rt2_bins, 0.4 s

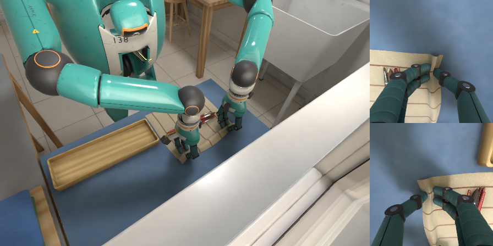R 500 -20 17, 1 0 -100, -100 0 -1, 9, tips 0 -16 146, 12 11 147, -12 10 147. L 494 168 18, 0 1 -100, 100 1 0, 5, tips 0 12 146, 12 -10 147, -12 -10 147. Base. Camera 775 -249 615, -49 38 -78, 57 82 5

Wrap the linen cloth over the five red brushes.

0 126 128 128 128 128 128 255 128 132 128 128 124 128 128 124 128 126 128 128 128 128 128 255 128 128 128 128 133 128 128 133 128 128 128 128
